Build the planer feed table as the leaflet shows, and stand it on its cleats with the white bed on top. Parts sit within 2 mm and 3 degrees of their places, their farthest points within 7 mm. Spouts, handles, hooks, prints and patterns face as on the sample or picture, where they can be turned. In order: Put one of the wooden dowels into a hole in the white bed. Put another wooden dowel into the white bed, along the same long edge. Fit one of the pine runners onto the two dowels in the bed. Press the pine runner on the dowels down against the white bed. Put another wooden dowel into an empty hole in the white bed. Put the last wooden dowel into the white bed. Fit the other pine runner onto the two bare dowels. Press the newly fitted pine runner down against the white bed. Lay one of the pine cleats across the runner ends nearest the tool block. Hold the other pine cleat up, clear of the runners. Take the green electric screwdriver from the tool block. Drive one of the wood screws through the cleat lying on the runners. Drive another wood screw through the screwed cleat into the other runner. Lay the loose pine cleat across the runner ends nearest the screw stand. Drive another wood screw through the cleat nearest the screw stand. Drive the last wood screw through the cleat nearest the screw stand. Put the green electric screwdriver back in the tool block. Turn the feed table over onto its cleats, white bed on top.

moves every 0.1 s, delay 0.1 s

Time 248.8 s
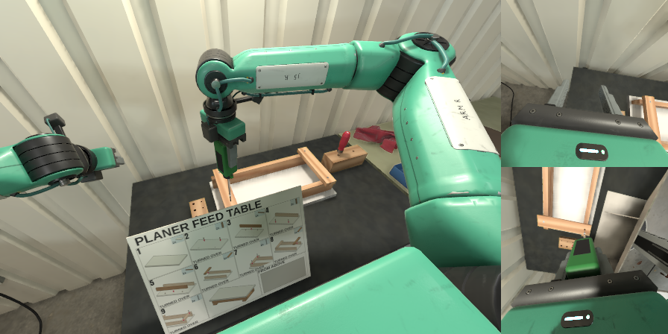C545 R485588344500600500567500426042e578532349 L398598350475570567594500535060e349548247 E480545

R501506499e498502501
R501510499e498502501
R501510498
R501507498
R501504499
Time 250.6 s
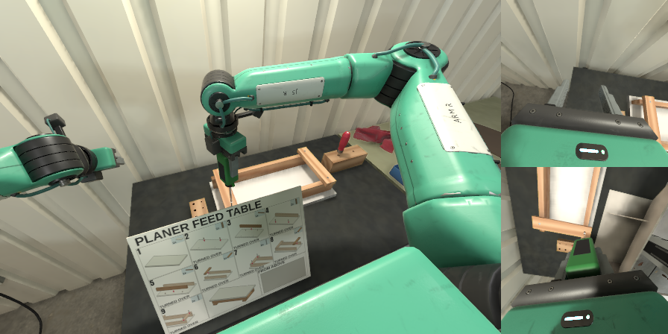C545 R485597344500600500567500426042e578536350 L398598350475570567594500535060e349548247 E480545

R500504499
R501504498
R501504498
R501504499
R501498499
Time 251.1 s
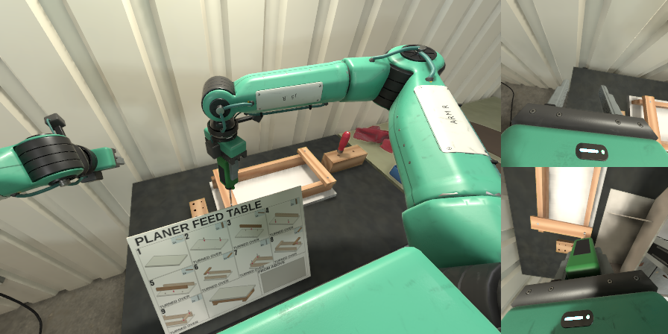C545 R485600344500600500567500426042e578537350 L398598350475570567594500535060e349548247 E480545

hold
hold
hold
hold
hold
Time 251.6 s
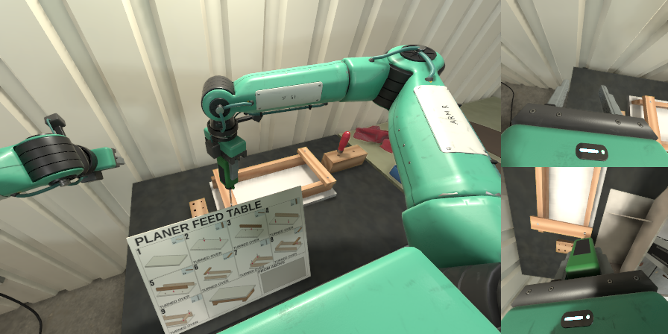C545 R485600344500600500567500426042e578537350 L398598350475570567594500535060e349548247 E480545

R501499499
R501501499
R501504499
R501507499
R502508500500500499500
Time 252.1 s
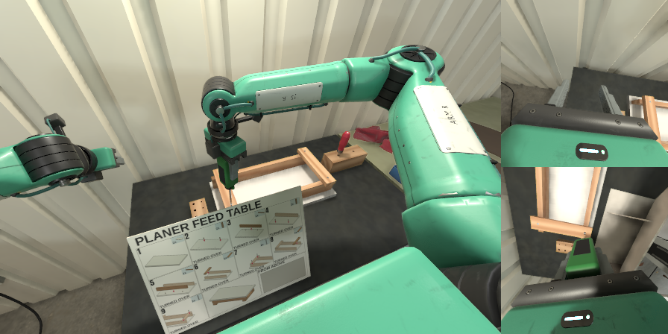C545 R485600344500600500567500426042e578537351 L398598351475570567594500535060e348548247 E480545

R502509500
hold
R502510500
hold
R502509499500500499500
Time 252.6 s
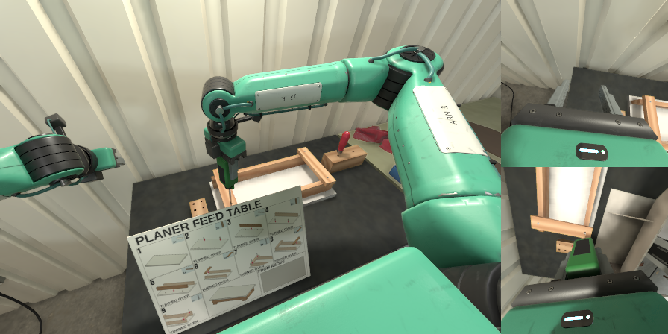C545 R484600345500600500567500426042e577538351 L398598351475570567594500535060e348548248 E480545

hold
hold
R503509500
hold
hold
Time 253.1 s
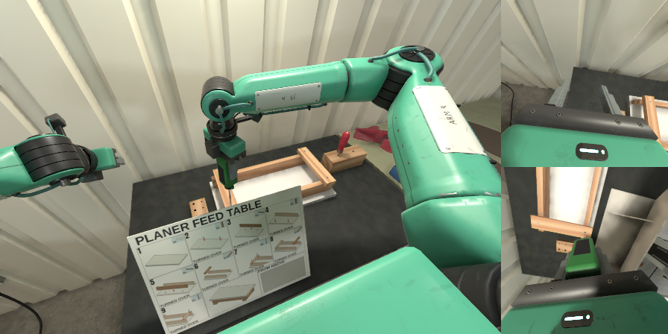C545 R484600345500600501567500426042e577538351 L398598351475570567594500535060e348548248 E480545

hold
R503509499
R504509499
R505509499
hold
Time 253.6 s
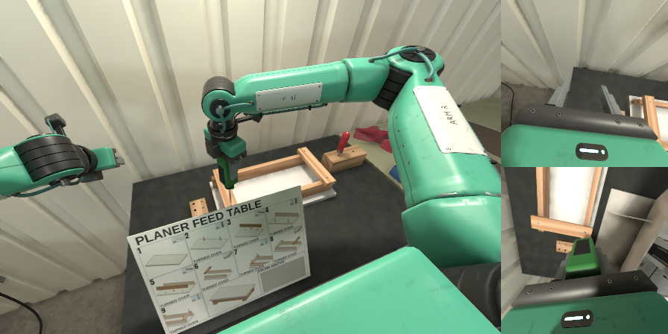C545 R485600345500600501567501426042e578538351 L398598351475570567594500535060e349548248 E480545

R503508499
hold
R503509500
hold
hold
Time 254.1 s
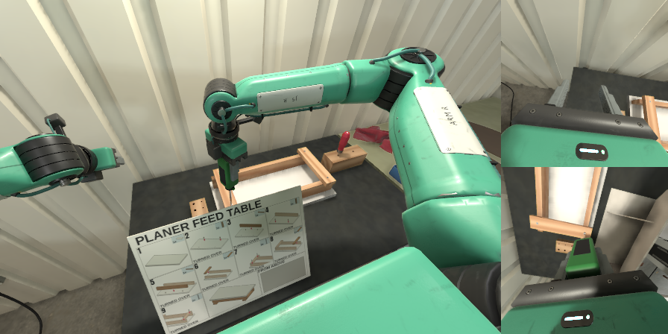C545 R485601345499600500568501426042e578538351 L398598351475570567594500535060e349548248 E480545

hold
hold
hold
hold
hold
